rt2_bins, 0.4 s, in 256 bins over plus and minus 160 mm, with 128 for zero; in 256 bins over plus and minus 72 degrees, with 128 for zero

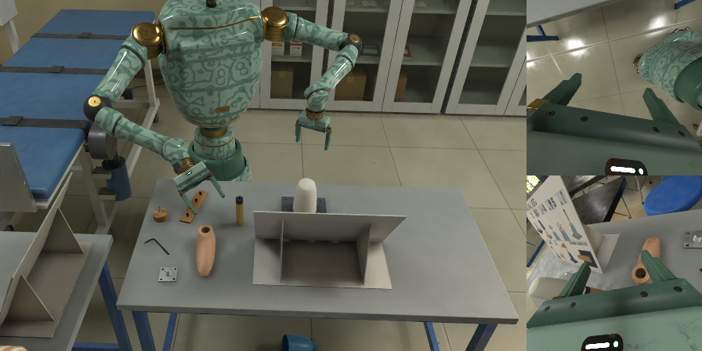R 627 -199 881, 83 28 -48, 14 -94 -31, 90. L 366 296 819, 1 0 -100, -75 -66 -1, 110. Base. Camera 1706 -453 1868, -72 29 -62, 37 93 1

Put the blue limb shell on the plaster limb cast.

0 111 127 88 113 131 107 46 128 128 128 128 128 128 0 128 128 128
